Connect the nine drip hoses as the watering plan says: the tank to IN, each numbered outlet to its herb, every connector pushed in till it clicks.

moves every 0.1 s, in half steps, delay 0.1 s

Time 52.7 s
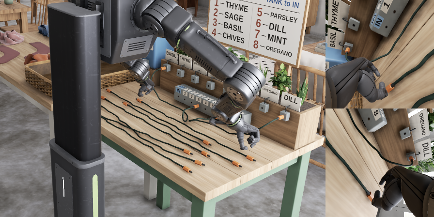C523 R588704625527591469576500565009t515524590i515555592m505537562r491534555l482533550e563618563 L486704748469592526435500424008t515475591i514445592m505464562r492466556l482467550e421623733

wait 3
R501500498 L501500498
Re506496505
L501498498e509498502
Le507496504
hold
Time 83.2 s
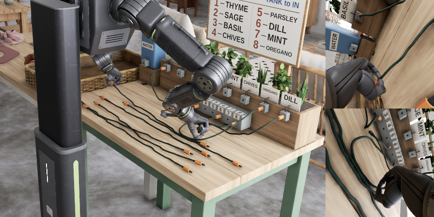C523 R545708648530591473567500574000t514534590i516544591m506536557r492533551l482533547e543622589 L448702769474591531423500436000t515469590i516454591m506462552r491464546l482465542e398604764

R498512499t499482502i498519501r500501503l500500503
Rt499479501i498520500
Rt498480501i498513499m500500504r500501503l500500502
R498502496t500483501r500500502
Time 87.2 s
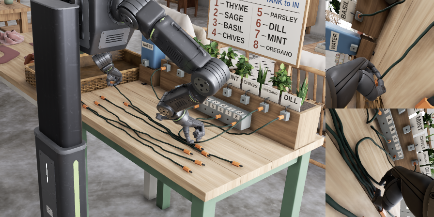C523 R540709641528591471573500569004t515528590i515552591m505536562r491534555l482533549e541622585 L448702769474591531423500436000t515469590i516454591m506462552r491464546l482465542e398604764

R503510503t500498501i500502501m500500501r500500501l501500501
R503510503e503506515
R502510501t500498501l500500501
R500508500i499502501
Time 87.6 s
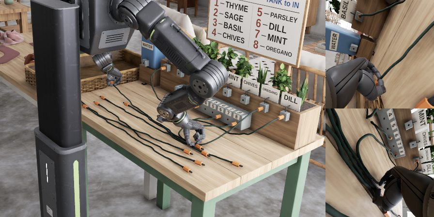C523 R541711642527591469576500565004t515527590i515551591m505536562r492534556l482533550e541624587 L448702769474591531423500436000t515469590i516454591m506462552r491464546l482465542e398604764

R500508500
Rt500504501i500497501
hold
Rt500499501i500497501
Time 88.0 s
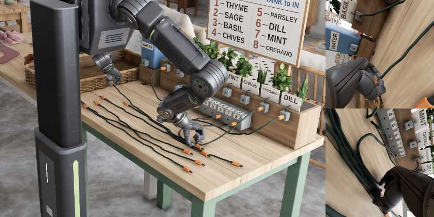C523 R541712642527591469576499565004t514527589i515551590m505536562r492534556l482533550e541624588 L448702769474591531423500436000t515469590i516454591m506462552r491464546l482465542e398604764

Rt501498501i500496501
hold
Ri500496501
Rt502505498i501496498m500500499r500500499l500500499
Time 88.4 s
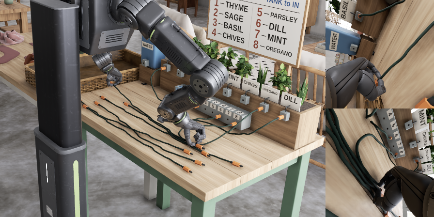C523 R541711642527591470576499565003t514527590i515548591m505536562r492534556l482533550e541624588 L448702769474591531423500436000t515469590i516454591m506462552r491464546l482465542e398604764

Rt501502501i500501501m500501500
Rt501505501i500501501
Rm500500501
Ri500501501l500500501
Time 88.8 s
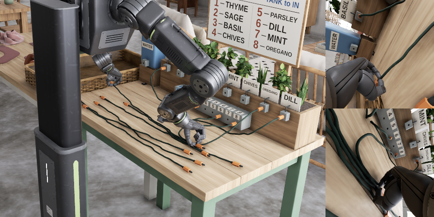C523 R541711642527591470576499565000t514530590i515549591m505537562r492534555l482533550e541624588 L448702769474591531423500436000t515469590i516454591m506462552r491464546l482465542e398604764

Rt501503501
Rt501501501
Rt501507496i501492496m500500498r500500499l500500499
Rt503515491i503485491m500500497r500500498l501500498
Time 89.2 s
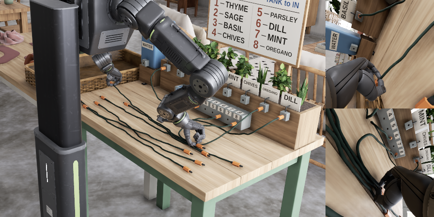C523 R541711642527591470576499565000t514532590i515550591m505536563r492534555l482533550e541624588 L448702769474591531423500436000t515469590i516454591m506462552r491464546l482465542e398604764

Rt504520486i505480487r500500497
R500504497m500500497l501501498
R500498497r500500498l501500498
R497488497i505480486m500500497r500500498l500500498
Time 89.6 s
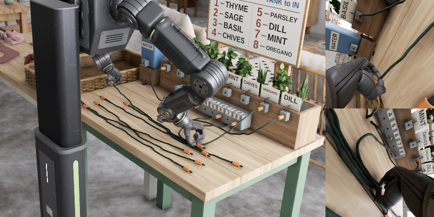C523 R541711642527591470576499565000t514532590i515549591m505536559r492534552l482533548e541624588 L448702769474591531423500436000t515469590i516454591m506462552r491464546l482465542e398604764

R494476500t504521485r500500498l500500498
R487464510t504522484i505480485m500500497r500500498l500500498e473512467
R480452517t504518488i504484489r500500498e432538435
R485454511m500500498r500501498l500501498e414546428
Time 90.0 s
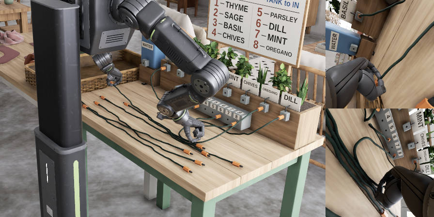C523 R540708643526591469576500565000t515537588i516544589m505537556r492534550l482533546e540624586 L448702769474591531423500436000t515469590i516454591m506462552r491464546l482465542e398604764

R496470499t504518487i504483488m500501498e439528451
R501488496500500497500t504519486i504482487r500501499
Rt504519485r500501499l500501499
Ri504482486
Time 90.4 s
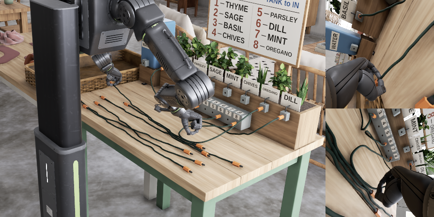C523 R538702644526591469576500565000t515537589i516543590m505537553r492535548l482534544e529630576 L448702769474591531423500436000t515469590i516454591m506462552r491464546l482465542e398604764

Rt504517487i504484488m500501498r499501498l500501499
Rt502513491i502489492l500501498
Rt501507494i501493495m500501498r500501498
R502512488500496500500t501502498i501498499m500501498r500501498
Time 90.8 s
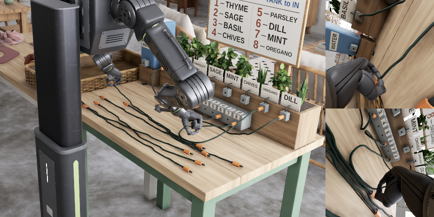C523 R538702645527591469576500565000t515537590i516543590m505538552r491536546l482535542e529630576 L448702769474591531423500436000t515469590i516454591m506462552r491464546l482465542e398604764

R509532476500490500500t500499499i500502500m500500499r500501499
R511542475500490500500m500499503r500500502l500499502
R506542484t500500499m500499504r500500503l501499503
R501530493502498501500t500497501i500503501m500499504
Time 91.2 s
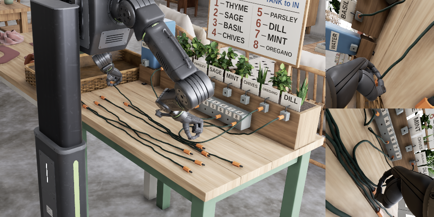C523 R540706642528591470573500568000t515535589i517545591m505538551r492536546l481535542e529629575 L448702769474591531423500436000t515469590i516454591m506462552r491464546l482465542e398604764

R498520499t499487503i499511502m500500505r500497503l500499502
R498510499t498478502i497520502m500500505r500499504l500499504
Rt499481501i497521502m500500505r500499506l500499503
Rt499487500i497514500m500499504
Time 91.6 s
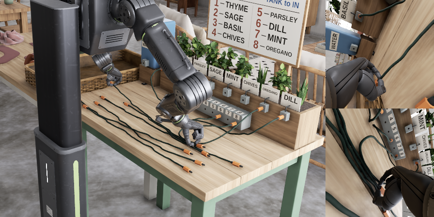C523 R540711641528591471573500569011t514523592i516555592m505538557r492534550l482534545e528630575 L448702769474591531423500436000t515469590i516454591m506462552r491464546l482465542e398604764

R501498498t500494499i498507499m500499503r500499504l500500501
Ri498503499r500500502l500500501
R498494499t500499499i499501499m500500501r500500501l500500501
R498488499t500501500i500498500l500500501
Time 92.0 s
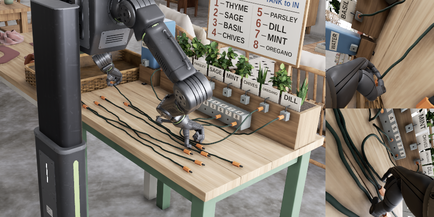C523 R540711641528591471573500569030t513511591i513569592m505537562r492534555l482533548e528630575 L448702769474591531423500436000t515469590i516454591m506462552r491464546l482465542e398604764

R498480499i500497500l500500501
R498470499l501499502
R498462499t500501500i500499500
R498460499t501507500i501494500
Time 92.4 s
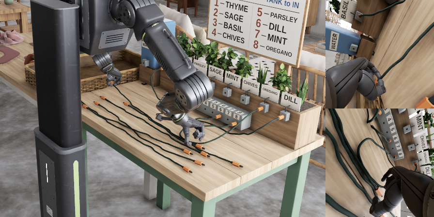C523 R540708641528591471573500569028t513511591i513567591m505537562r492534556l482533549e528629574 L448702769474591531423500436000t515469590i516454591m506462552r491464546l482465542e398604764

R498464499t501512500i501489500
R498474499i501489500
Rt501507500i501495500
R501500498t500499500
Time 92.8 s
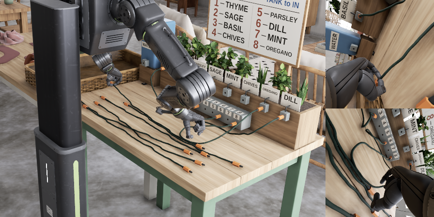C523 R540701641528591471573500569013t514521591i514557592m505537562r492534556l482532550e530626573 L448702769474591531423500436000t515469590i516454591m506462552r491464546l482465542e398604764

R501510498t500500498i501493497m500500499r500500499l500501499
R498514499t500497499i500498500m500500501r500499500l500501500
R498514499t500502500m500500501
R498510499t501508498i501494498m500500499r500500499l500500499
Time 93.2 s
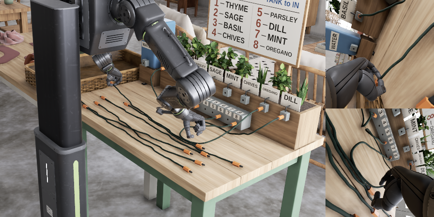C523 R540702641528591471573500569010t514522590i515552590m505537562r492534555l482533550e529627573 L448702769474591531423500436000t515469590i516454591m506462552r491464546l482465542e398604764

R498506499t500502500i500501500m499500500r500501500l500499500
R498502499t500499501
Rt500498502m500500501r500500501l500500501
Rt500499501
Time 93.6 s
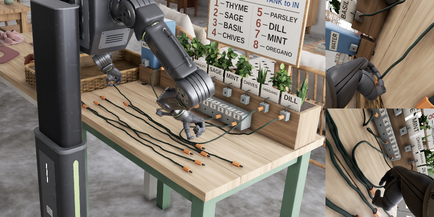C523 R540704641528591471573500569007t514525590i515553591m505537562r492534555l482533550e529627573 L448702769474591531423500436000t515469590i516454591m506462552r491464546l482465542e398604764

hold
hold
R502500494506498505500t499496499i499503500
R509500489511498512500t500496500
R514500483517496517500
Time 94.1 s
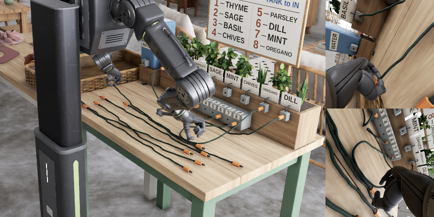C523 R540704641527592472572500569011t514523590i514556591m505537563r492534556l482533550e529627573 L448702769474591531423500436000t515469590i516454591m506462552r491464546l482465542e398604764

R517498480522496521500t500499500
R518498479525494523500
R518498479525494523500
R515500482520496520500
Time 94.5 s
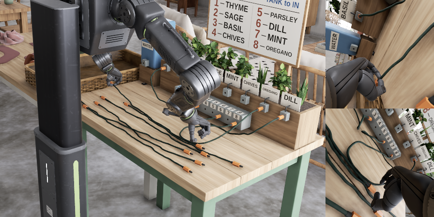C523 R543704638515598485570500571013t514521590i514557591m505537563r492534556l482533550e532619567 L448702769474591531423500436000t515469590i516454591m506462552r491464546l482465542e398604764

R512500486514498514500
R506500492508498509500
hold
hold
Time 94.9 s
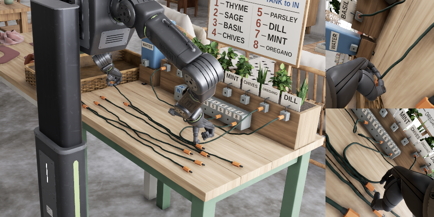C523 R545704636506600494569500572013t514521590i514557591m505537563r492534556l482533550e533613564 L448702769474591531423500436000t515469590i516454591m506462552r491464546l482465542e398604764

R498498499
hold
R497500500
R496508507
R496518515
R496524515500500497500e499524517
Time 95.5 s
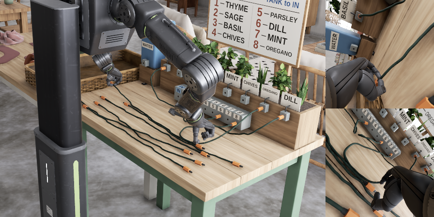C523 R545705637506600494569500573013t514521590i514557591m505537563r492534556l482533550e533613564 L448702769474591531423500436000t515469590i516454591m506462552r491464546l482465542e398604764

R496528507
R497522503
R498516499
R498510499
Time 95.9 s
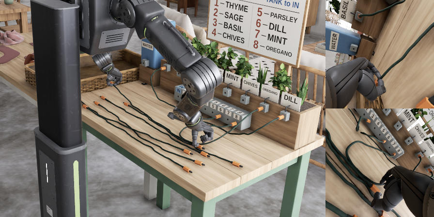C523 R544709639507600494569500573014t514521590i514557591m505537563r492534556l482533550e532617567 L448702769474591531423500436000t515469590i516454591m506462552r491464546l482465542e398604764

hold
hold
hold
Rt500505500i500495500
hold
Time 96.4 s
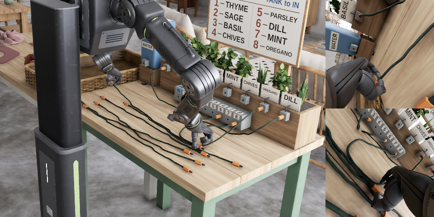C523 R544711639507600494569500573014t514521590i514558591m505537563r492534556l482533550e532618567 L448702769474591531423500436000t515469590i516454591m506462552r491464546l482465542e398604764

Ri501495500
Ri501495500
Ri501495500
Rt500502500i500495500
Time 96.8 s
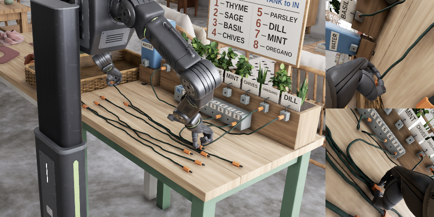C523 R544711639507600494569500573006t514526590i515552592m505537563r492534556l482533550e532618567 L448702769474591531423500436000t515469590i516454591m506462552r491464546l482465542e398604764

Rt500503500i500495500
Ri500495500
Rt500499500i500499500
Rt501504498i501495497m500500499r500500499l500500499
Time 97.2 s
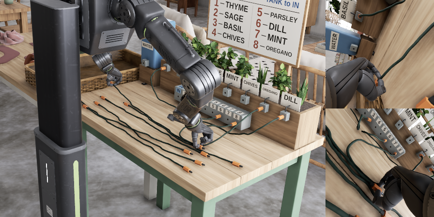C523 R544711639507600494569500573003t514527591i515548593m505537563r492534556l482533550e532618567 L448702769474591531423500436000t515469590i516454591m506462552r491464546l482465542e398604764

R500492500t501505498i501494497m500500498r500500498l500500498
R502478504m500500497r500500497
R506474518l500500498
R512480536500502500500t500503499i500497499m500500498r500501498
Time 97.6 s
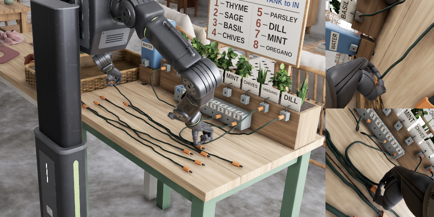C523 R545709639507600494569500573000t515531589i516543590m505536560r492534553l482533548e533617567 L448702769474591531423500436000t515469590i516454591m506462552r491464546l482465542e398604764

R517490551t500503499i500497499l501501499
R518498547500504500500t500503501i500498501m500500503r500500503l501500503
R512498529t500503501i500497500
Rt500504501i500500501
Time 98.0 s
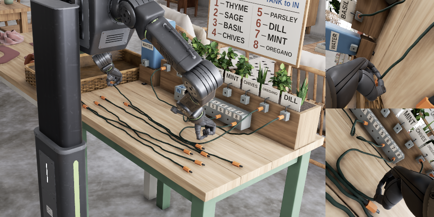C523 R548707647507600493570500571000t515532590i516542591m505536560r492534554l483533549e534620571 L448702769474591531423500436000t515469590i516454591m506462552r491464546l482465542e398604764

Rt500503500
Rt500503498i500498498m500500499r500500499l500500499
R498498496499500502500r500500498
R499498486496500505500t500498499i500502499r500500499
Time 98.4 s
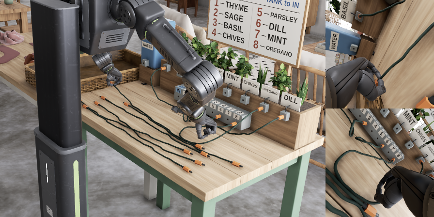C523 R548707648507600493570500571000t514533591i516543592m505536561r492534555l482533550e534620572 L448702769474591531423500436000t515469590i516454591m506462552r491464546l482465542e398604764

R496496473492502509500t500493500i499509500m500500501
R495496462490502512500t500490502i498512501r500500501l500500501
R493494455486502514500t500492501
R493494455486502514500t500496500i499505500
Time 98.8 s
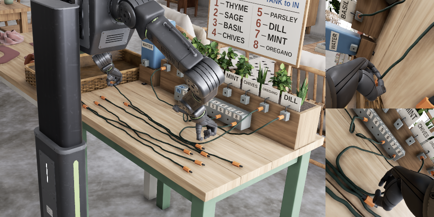C523 R547706643501599488571507570006t514526591i515552592m506536562r492534555l482533550e535618570 L448702769474591531423500436000t515469590i516454591m506462552r491464546l482465542e398604764

R494496458486502514500
R494496466490502512500
R495502475492502509500
R498516487
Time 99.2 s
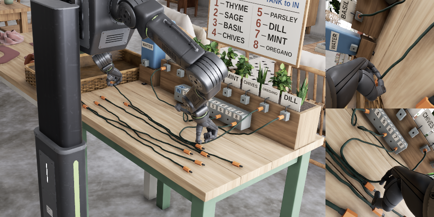C523 R546706636493598481571519568010t514524591i514555592m506536562r492534555l482533550e536613568 L448702769474591531423500436000t515469590i516454591m506462552r491464546l482465542e398604764

R498528493
R498530499
R498522499
R498512499
